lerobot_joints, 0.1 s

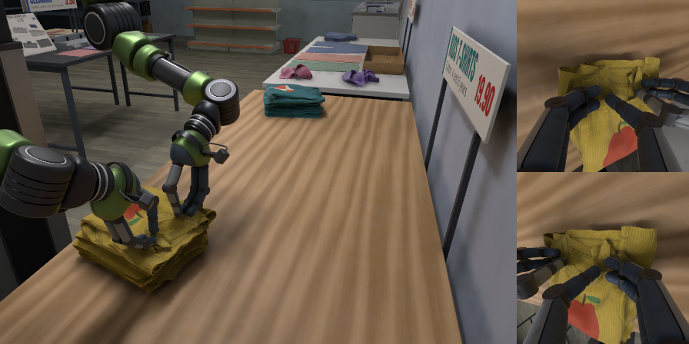R joints -4 8 65 66 -80 68, 499 -34 95, 8 42 -90, 12 -90 -41, 5, tips 0 -12 145, 12 11 146, -12 10 146. L joints -1 8 66 66 -82 68, 501 55 99, 9 -42 -90, -9 -91 41, 5, tips 0 12 145, 12 -11 147, -12 -11 146. Torso joints 828. Base. Camera 965 -415 504, -47 76 -45, 85 53 0
{"right_j1.pos": -4.1, "right_j2.pos": 8.5, "right_j3.pos": 64.6, "right_j4.pos": 66.2, "right_j5.pos": -80.1, "right_j6.pos": 68.0, "right_grip.pos": 4, "right_thumb_x.pos": 0.0, "right_thumb_y.pos": -11.7, "right_thumb_z.pos": 145.2, "right_index_x.pos": 11.5, "right_index_y.pos": 10.8, "right_index_z.pos": 146.1, "right_middle_x.pos": -11.5, "right_middle_y.pos": 10.3, "right_middle_z.pos": 146.1, "left_j1.pos": -1.1, "left_j2.pos": 7.6, "left_j3.pos": 66.4, "left_j4.pos": 66.0, "left_j5.pos": -81.8, "left_j6.pos": 68.5, "left_grip.pos": 4, "left_thumb_x.pos": 0.0, "left_thumb_y.pos": 11.7, "left_thumb_z.pos": 145.4, "left_index_x.pos": 11.5, "left_index_y.pos": -10.8, "left_index_z.pos": 146.7, "left_middle_x.pos": -11.5, "left_middle_y.pos": -10.5, "left_middle_z.pos": 146.3, "t1.pos": 827.6, "forward.pos": 0.0, "left.pos": 0.0, "turn_left.pos": 0.0}

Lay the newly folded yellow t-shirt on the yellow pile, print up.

{"right_j1.pos": -4.1, "right_j2.pos": 8.8, "right_j3.pos": 63.2, "right_j4.pos": 66.4, "right_j5.pos": -79.7, "right_j6.pos": 67.0, "right_grip.pos": 4, "right_thumb_x.pos": 0.0, "right_thumb_y.pos": -12.1, "right_thumb_z.pos": 145.1, "right_index_x.pos": 11.5, "right_index_y.pos": 11.2, "right_index_z.pos": 146.2, "right_middle_x.pos": -11.5, "right_middle_y.pos": 10.7, "right_middle_z.pos": 146.2, "left_j1.pos": -1.1, "left_j2.pos": 7.9, "left_j3.pos": 65.4, "left_j4.pos": 66.1, "left_j5.pos": -81.5, "left_j6.pos": 67.8, "left_grip.pos": 4, "left_thumb_x.pos": 0.0, "left_thumb_y.pos": 12.0, "left_thumb_z.pos": 145.5, "left_index_x.pos": 11.5, "left_index_y.pos": -10.5, "left_index_z.pos": 146.9, "left_middle_x.pos": -11.5, "left_middle_y.pos": -10.8, "left_middle_z.pos": 146.7, "t1.pos": 827.6, "forward.pos": 0.0, "left.pos": -0.1, "turn_left.pos": 0.0}
